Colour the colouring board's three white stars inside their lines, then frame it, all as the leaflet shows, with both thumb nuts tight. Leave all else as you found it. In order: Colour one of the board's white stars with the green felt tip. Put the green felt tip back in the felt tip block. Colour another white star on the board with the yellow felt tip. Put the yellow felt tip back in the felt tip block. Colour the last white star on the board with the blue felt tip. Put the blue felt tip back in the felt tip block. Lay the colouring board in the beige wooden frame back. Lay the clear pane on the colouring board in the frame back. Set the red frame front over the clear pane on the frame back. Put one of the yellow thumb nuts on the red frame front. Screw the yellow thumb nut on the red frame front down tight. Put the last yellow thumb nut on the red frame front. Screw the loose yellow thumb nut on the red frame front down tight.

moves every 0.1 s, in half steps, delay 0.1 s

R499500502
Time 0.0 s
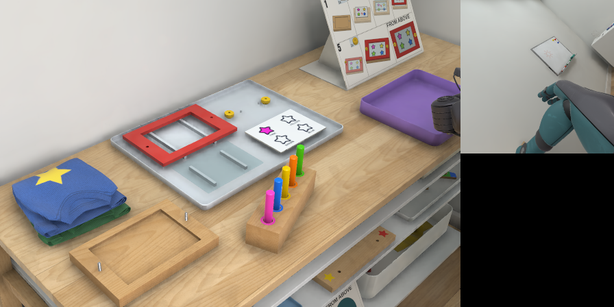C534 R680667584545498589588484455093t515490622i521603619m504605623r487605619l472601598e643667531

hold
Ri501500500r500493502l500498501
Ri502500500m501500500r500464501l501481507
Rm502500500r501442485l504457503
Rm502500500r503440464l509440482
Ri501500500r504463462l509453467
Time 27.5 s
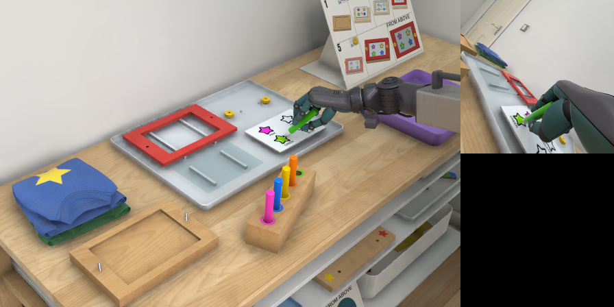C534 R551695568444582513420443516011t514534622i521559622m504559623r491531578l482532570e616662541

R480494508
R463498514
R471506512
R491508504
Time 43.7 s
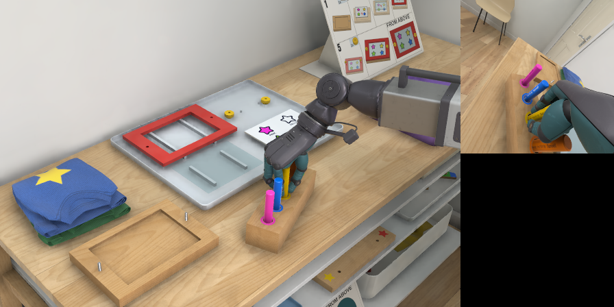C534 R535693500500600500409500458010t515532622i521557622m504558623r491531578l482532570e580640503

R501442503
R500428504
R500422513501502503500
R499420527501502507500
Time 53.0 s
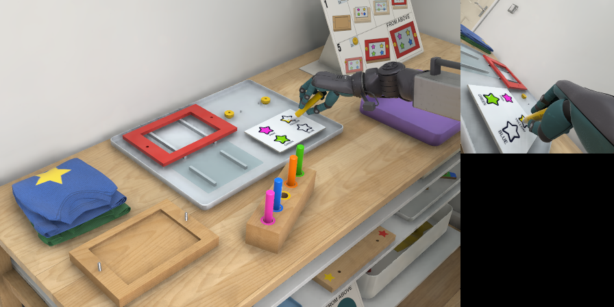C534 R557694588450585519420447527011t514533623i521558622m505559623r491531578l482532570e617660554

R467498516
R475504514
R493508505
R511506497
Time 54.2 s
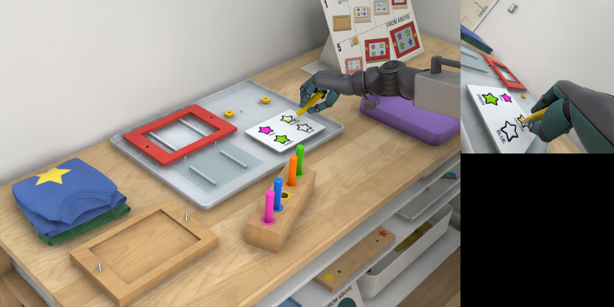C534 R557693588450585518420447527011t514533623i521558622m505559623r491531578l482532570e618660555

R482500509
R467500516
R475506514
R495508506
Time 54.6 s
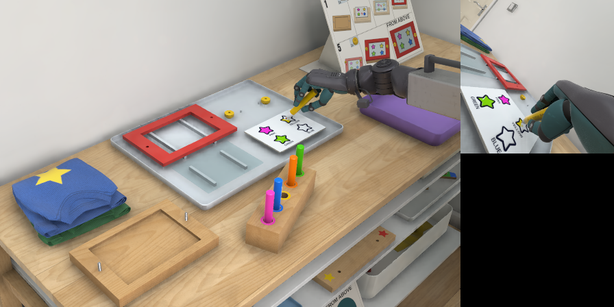C534 R552693590450585518420447527011t514533623i521558622m505559623r491531578l482532570e614660556

R511506497
R522504493
R526500493
R524500492
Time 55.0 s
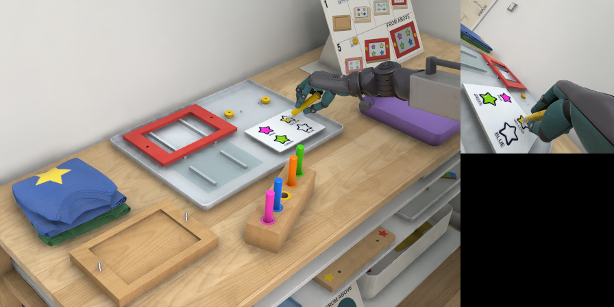C534 R555695589450584519420447527011t514533623i521558622m505559623r491531578l482532570e615661556

R513496496
R502494501
R479496509
R462498516
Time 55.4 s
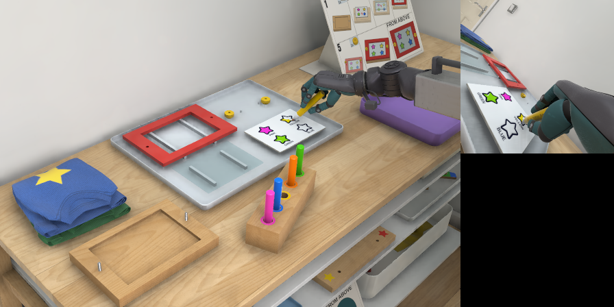C534 R557694589450585518420447527011t514533623i521558622m505559623r491531578l482532570e618660555

R472504515
R493508505
R513506498
R523502494
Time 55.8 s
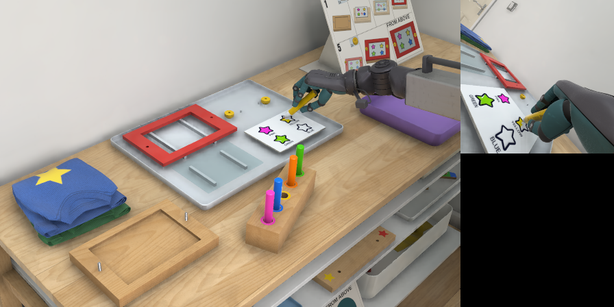C534 R553694590450585518420447527011t514533623i521558622m505559623r491531578l482532570e614660557

R527500492
R525500491
R516496495
R502494501
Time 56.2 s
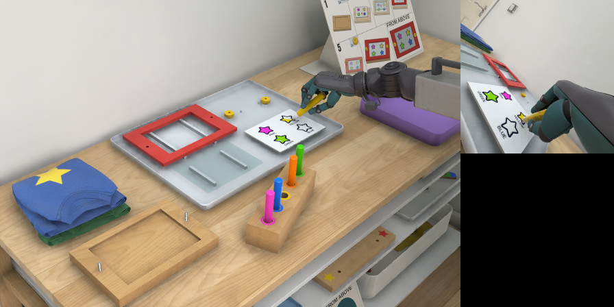C534 R558694589450584519420446527011t514533623i521558622m505559623r491531578l482532570e619661555

R478496511
R458498519
R468504515
R490508506
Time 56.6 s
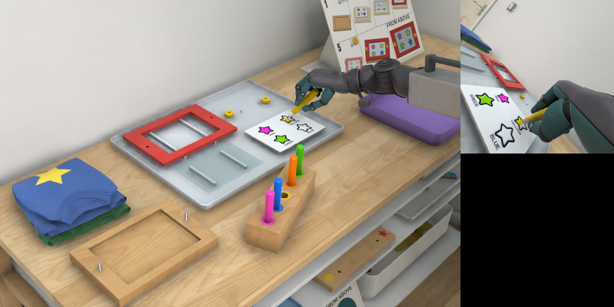C534 R553694591450585518420447527011t514533623i521558622m505559623r491531578l482532570e615660557

R513506498
R527502492
R531500489
R528500490
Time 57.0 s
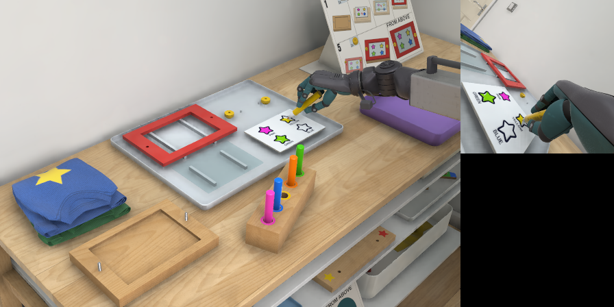C534 R556694590450584519420447527011t514533623i521558622m505559623r491531578l482532570e616661557

R518498496
R502494501
R475494514
R455498521
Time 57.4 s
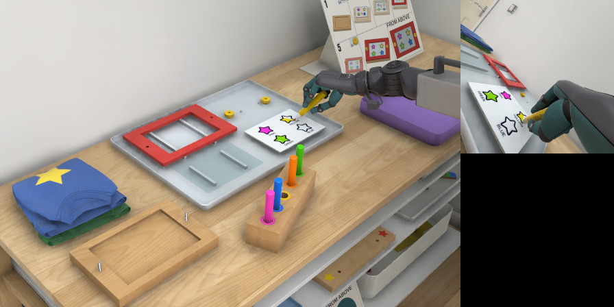C534 R558694589450585518420447527011t514533623i521558622m505559623r491531578l482532570e620660555

R465504515
R488508505
R511506497
R524502492
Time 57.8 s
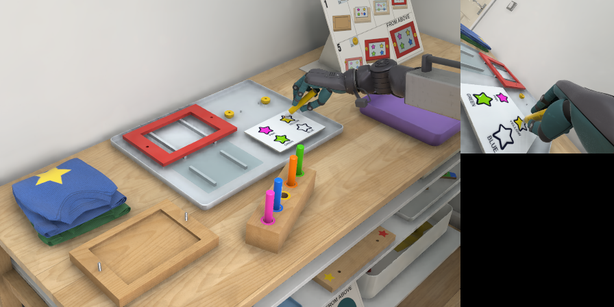C534 R553694592450585518420447527011t514533623i521558622m505559623r491531578l482532570e614660558

R527500492
R524500492
R516498495
R502494501
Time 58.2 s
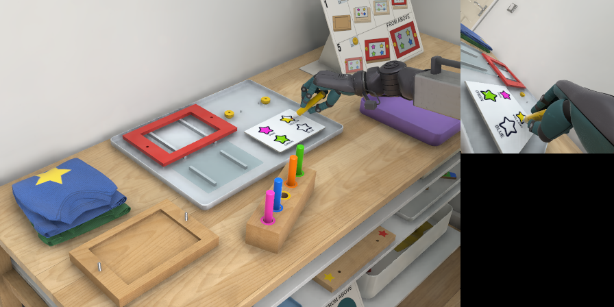C534 R558694590450584519420446527011t514533623i521558622m505559623r491531578l482532570e618661556

R478494511
R458498519
R468504515
R488508505
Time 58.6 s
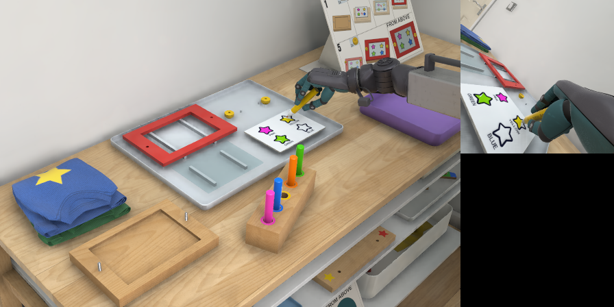C534 R553694592450585518420447527011t514533623i521558622m505559623r491531578l482532570e615660558

R510506498
R521502495
R524500492
R523500491
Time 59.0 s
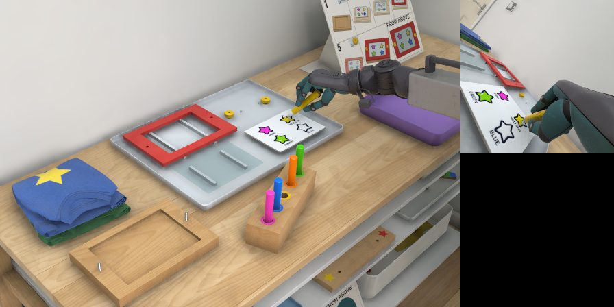C534 R556694591450585519420447527011t514533623i521558622m505559623r491531578l482532570e616661558

R516496495
R506494501
R501496503
R499498502
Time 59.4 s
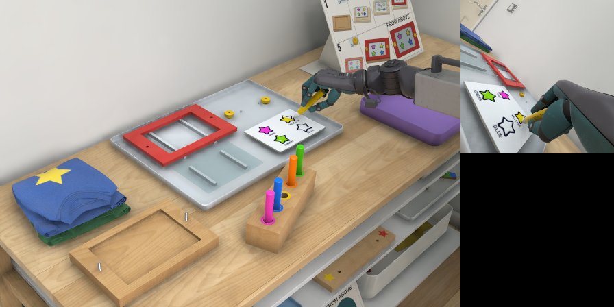C534 R558694590450585518420447527011t514533623i521558622m505559623r491531578l482532570e619660557

hold
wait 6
R477500510
R458500521
R468504515
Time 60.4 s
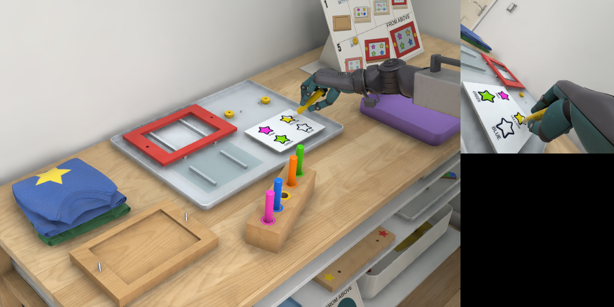C534 R556693591450585518420447527011t514533623i521558622m505559623r491531578l482532570e617660558

R491508504
R510506498
R519502494
R523500491
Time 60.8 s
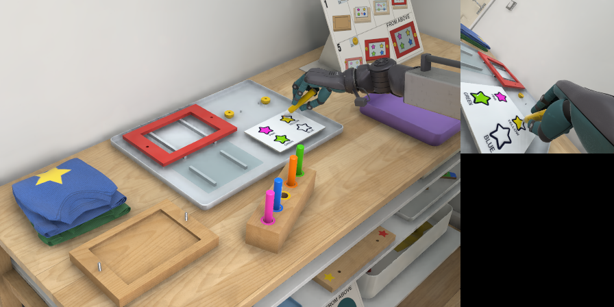C534 R553694593450585518420447527011t514533623i521558622m505559623r491531578l482532570e614661559

R522500493
R513496496
R502494501
R481494510
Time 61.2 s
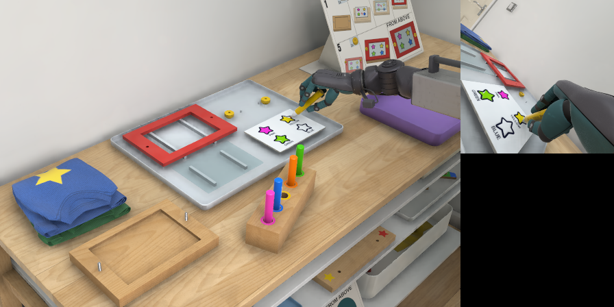C534 R557694591450584519420447527011t514533623i521558622m505559623r491531578l482532570e618660558

R466498518
R472504515
R491508504
R510506498
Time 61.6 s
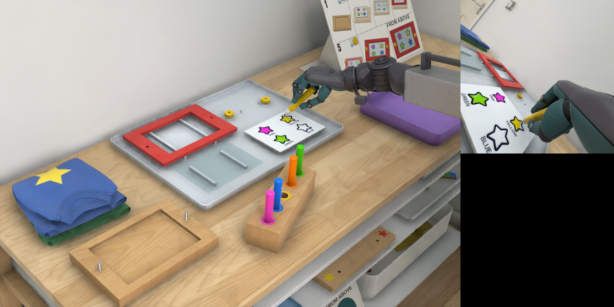C534 R552694594450585518420447527011t514533623i521558622m505559623r491531578l482532570e613660560

R521504495
R524502492
R523500491
R513496496
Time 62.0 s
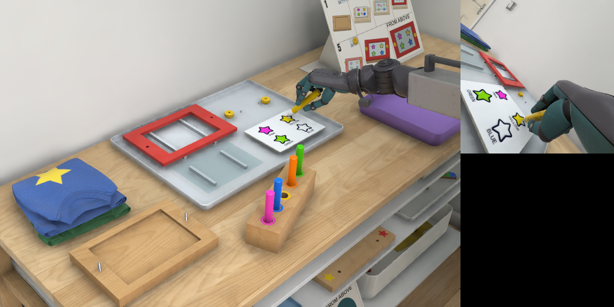C534 R556694593450585519420447527011t514533623i521558622m505559623r491531578l482532570e616661559

R504492502
R492494507
R486498509
R490504506
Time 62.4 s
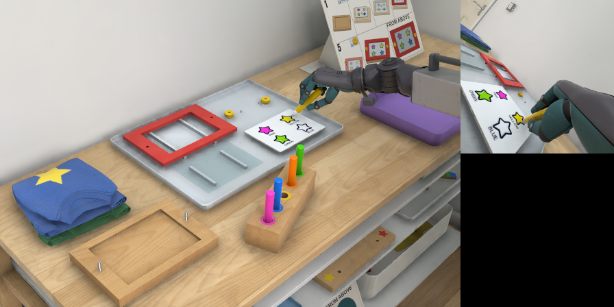C534 R557693592450585518420447527011t514533623i521558622m505559623r491531578l482532570e617660559

R498508504
R507506499
R513502496
R511496497
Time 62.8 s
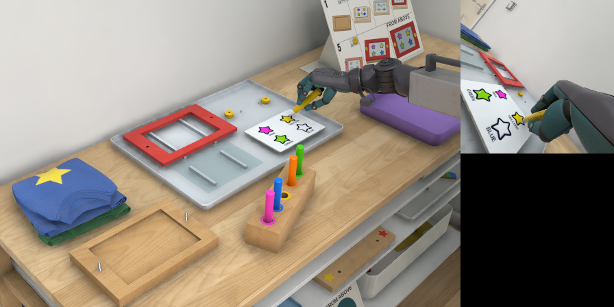C534 R556694593450585518420447527011t514533623i521558622m505559623r491531578l482532570e617661559

R502492501
R495494506
R492500507
R495506506
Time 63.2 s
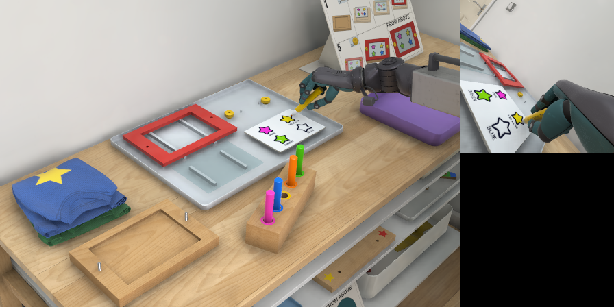C534 R557693593450585518420447527011t514533623i521558622m505559623r491531578l482532570e617660559

R498508504
R504506500
R508502497
R505496498
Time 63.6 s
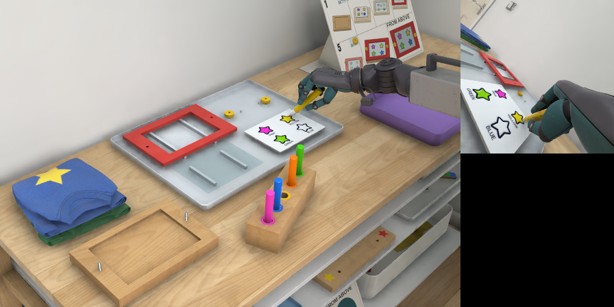C534 R557694593450585518420447527011t514533623i521558622m505559623r491531578l482532570e617661560

R502492501
R498494504
R497500505
R497504505
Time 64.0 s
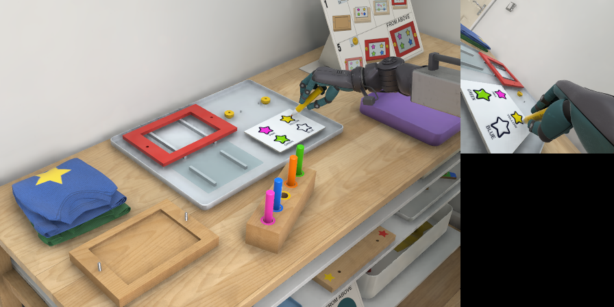C534 R557693593450585518420447527011t514533623i521558622m505559623r491531578l482532570e618660560

R499508502
R502506501
R504502500
R502498501
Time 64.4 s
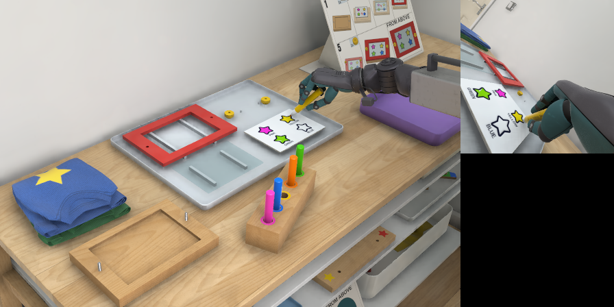C534 R557694594450585518420447527011t514533623i521558622m505559623r491531578l482532570e617661560

R500492500
R501482503
R502478505
R502486505
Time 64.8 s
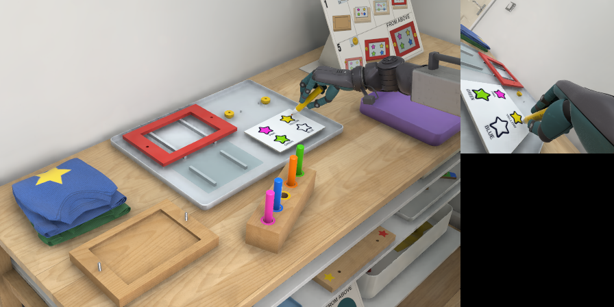C534 R558692594450585519420447527011t514533623i521558622m505559623r491531578l482532570e618659560

hold
hold
hold
hold
R496482495501500498500
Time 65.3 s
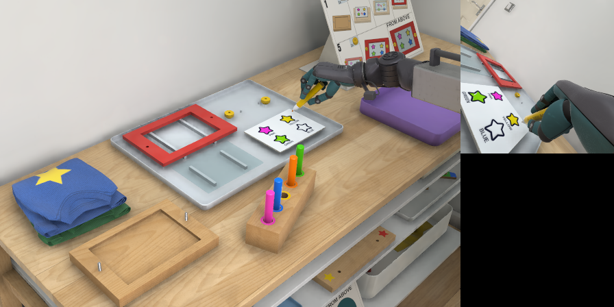C534 R558690594450585518420447527011t514533623i521558622m505559623r491531578l482532570e618657560

R491466486502498496500
R478462468505496491500
R464464447508492484500
R455456431510488481500
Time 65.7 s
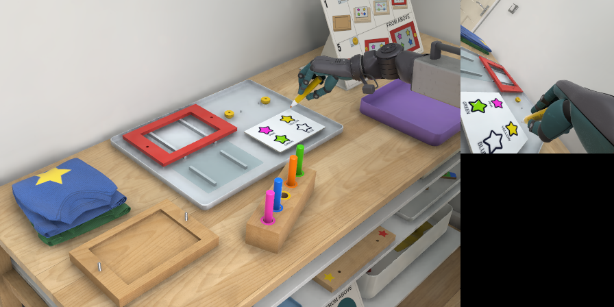C534 R554684589454586520416450523011t514533623i521558622m505559623r491531578l482532570e616651557

R454450428509484482500
R454444424510480485500
R458442426509478487500
R461440423508476489500
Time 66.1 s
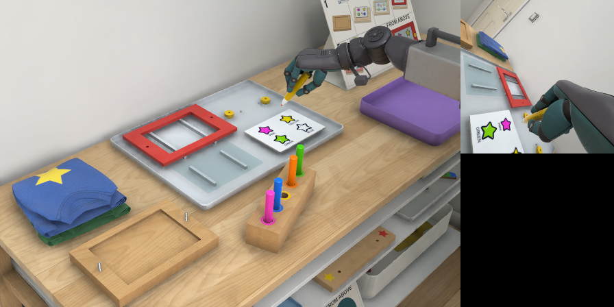C534 R545673573463590522409460508011t514533623i521558622m505559623r491531578l482532570e606638545

R462442421506476489500
R464448418503474490500
R469454414501474489500
R474464407498474486500
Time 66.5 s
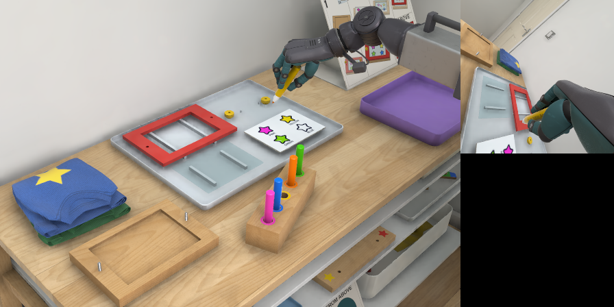C534 R537661555467592519406468489011t514533623i521558622m505559623r491531578l482532570e598625535

R478474405498474483500
R481490402495476479500
R487506400494478477500
R490520402495480475500
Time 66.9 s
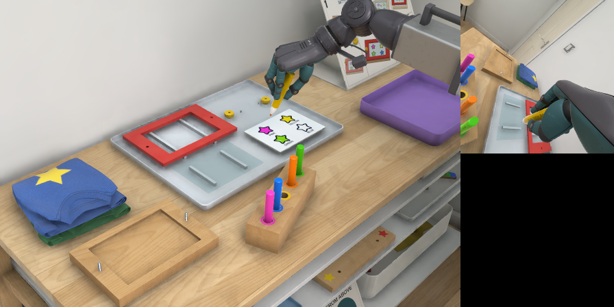C534 R533657533477597513406481473011t514533623i521558622m505559623r491531578l482532570e590616524

R494532404495484475500
R500544410493488474500
R502548418494490477500
R503546429497494480500
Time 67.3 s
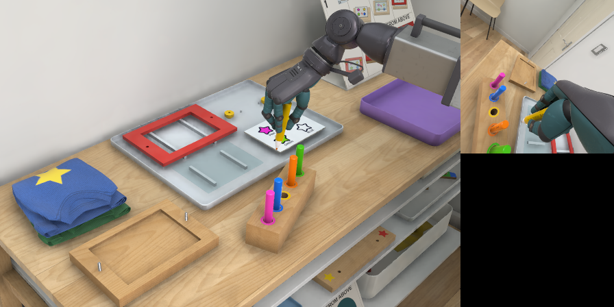C534 R533665512495600508407498462011t514533623i521558622m505559623r491531578l482532570e582616510

R505542444497496485500
R504534457497496489500
R504524471497498492500
R503514486498498495500
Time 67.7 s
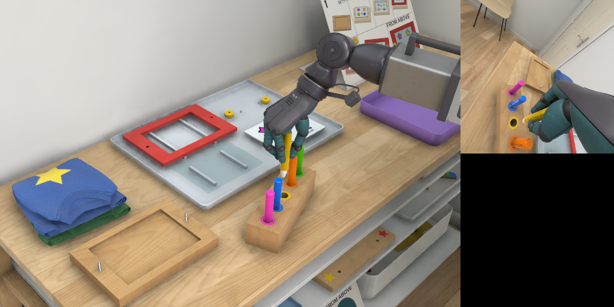C534 R534673500505600507409508459011t514533623i521558622m505559623r491531578l482532570e577622500

hold
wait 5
R501498503
hold
hold
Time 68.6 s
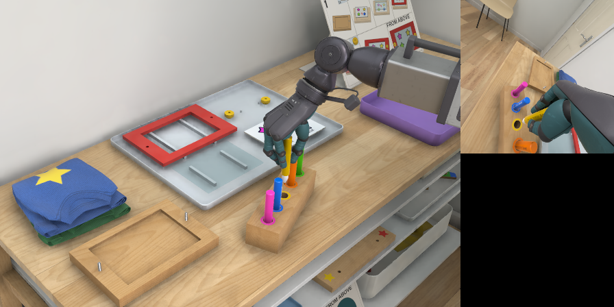C534 R535674498507600506409509459011t514533623i521558622m505559623r491531578l482532570e577623499

R501500503
hold
R501502503
R502518505
R502536505
R502542505
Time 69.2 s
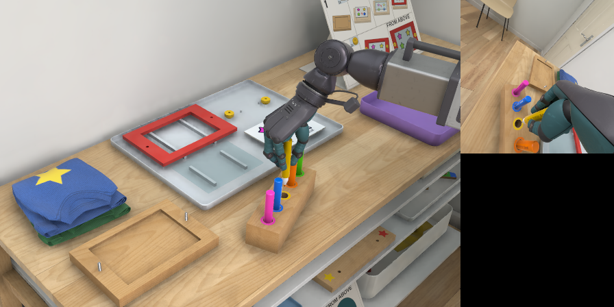C534 R535677499507600506409509459011t514533623i521558622m505559623r491531578l482532570e577624499

R503540504
R501536503
R501534503
R501532503
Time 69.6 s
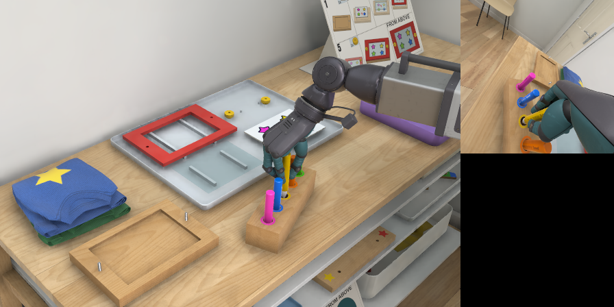C534 R535686499507600506409509459011t514533623i521558622m505559623r491531578l482532570e577631500

R501532503
R501528503
R502524501
R502514501
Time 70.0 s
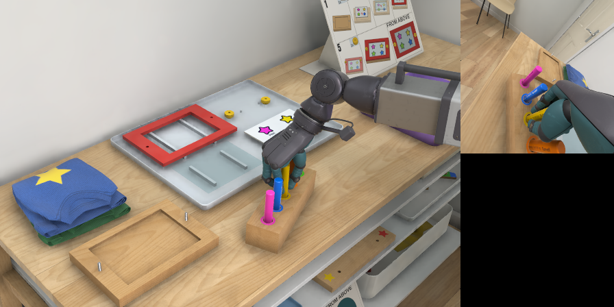C534 R535692499507600506409509459011t514533623i521558622m505559623r491531578l482532570e577637500

hold
hold
Rt500502500i500503501m499500500
Rt500501500i500501500m499500500
Rt500499500m501500500
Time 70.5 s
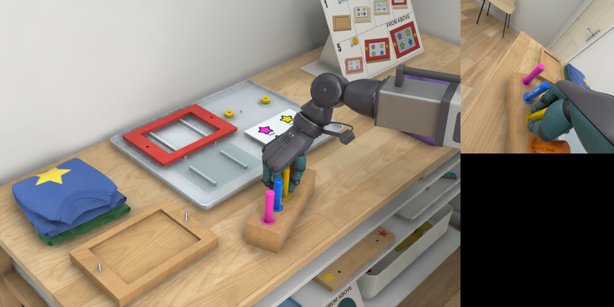C534 R535693499507600507409509459011t514533623i521558622m505559623r491531578l482532570e577639500

Rm501500500
Rt500499500m500501500
Rt500499500i500501501
Rt500497500i500503501m500503500
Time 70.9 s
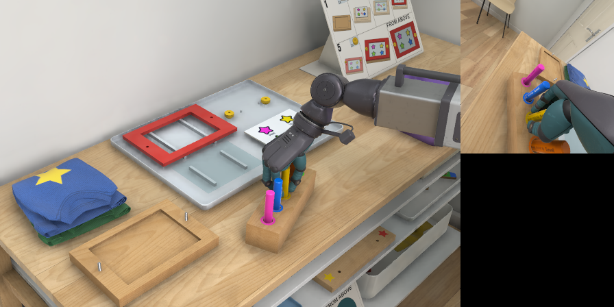C534 R535693499507600507409509459014t514531623i521559622m505560623r491531578l482532570e577638500

Rt500494500i500507501m500507500
Rt501494499i501509500m501509499
Ri502507500
Rt501499499i502504500m501503500
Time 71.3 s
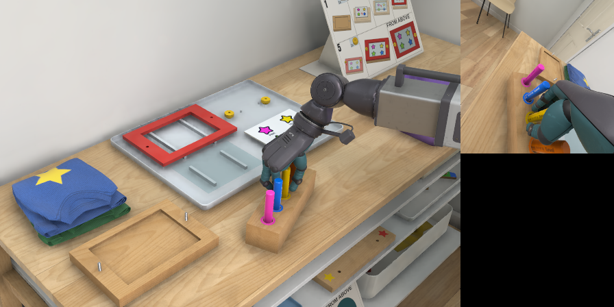C534 R535693499507600507409509459026t514526623i521566623m505567623r491531578l482532570e577638500

hold
Ri501501500m501500500
hold
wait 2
R499482502t500499500i500502500m500502500
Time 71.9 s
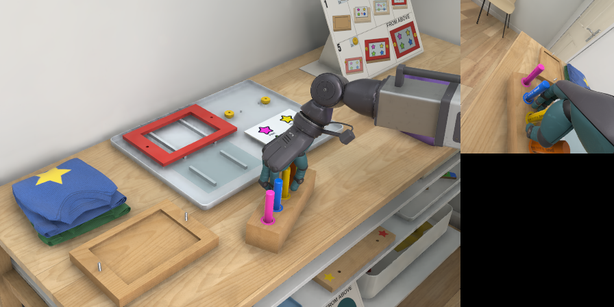C534 R535693499507600507409509459030t515525622i523570623m506570623r491531578l482532570e577638500

R499462502t500496500i500504500m500504500
R501444503m500504500
R501432503
R498424499499500502500
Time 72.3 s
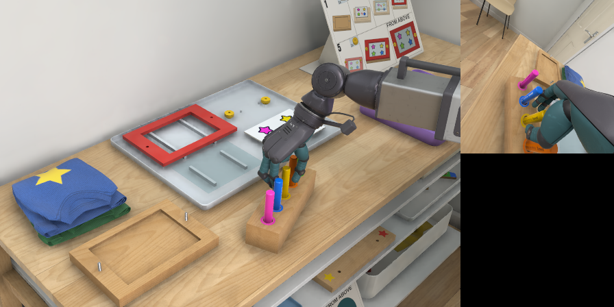C534 R535686499507600507409509459036t515522622i523573623m506573623r491531578l482532570e577632500

R496426491498500504500
R488450476495500509500
R478480464491500513500
R480502465491500509500
